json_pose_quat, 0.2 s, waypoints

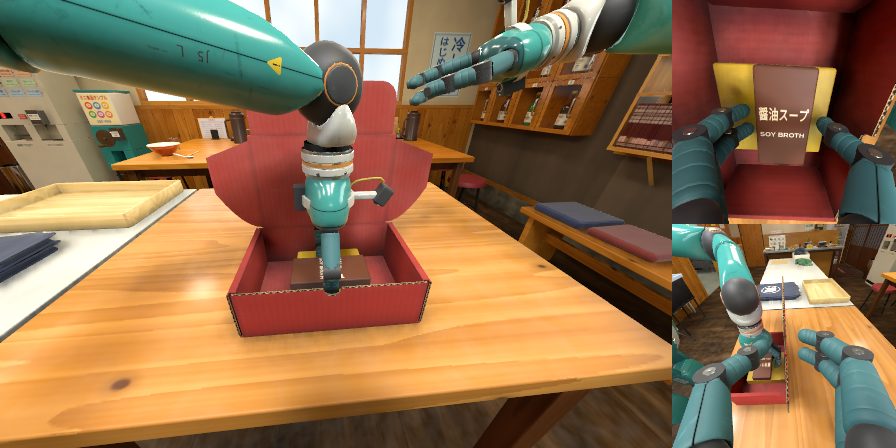R 535 -192 282, 5 94 -34, 100 -6 0, 31, tips 0 -25 145, 12 23 147, -12 24 146. L 461 -43 45, 1 0 -100, -100 6 -1, 72, tips 0 45 146, 12 -45 146, -12 -42 146. Base. Head -9 29. Camera 198 -14 266, 87 -13 -48, -15 -99 0
{"right": {"position": [0.535, -0.192, 0.282], "rotation": [0.397, -0.594, -0.561, -0.418], "gripper": 0.031, "thumb": [0.000, -0.025, 0.145], "index": [0.012, 0.023, 0.147], "middle": [-0.012, 0.024, 0.146]}, "left": {"position": [0.461, -0.043, 0.045], "rotation": [0.004, -0.684, 0.729, -0.002], "gripper": 0.072, "thumb": [0.000, 0.045, 0.146], "index": [0.012, -0.045, 0.146], "middle": [-0.012, -0.042, 0.146]}, "base": [0.000, 0.000, 0.000], "head": [-0.151, 0.497]}

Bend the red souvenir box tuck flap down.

{"right": {"rotation": [0.396, -0.594, -0.561, -0.418], "gripper": 0.032, "index": [0.012, 0.024, 0.147]}, "left": {"position": [0.462, -0.043, 0.045], "gripper": 0.070, "thumb": [0.000, 0.043, 0.146], "index": [0.012, -0.046, 0.146], "middle": [-0.012, -0.043, 0.147]}}
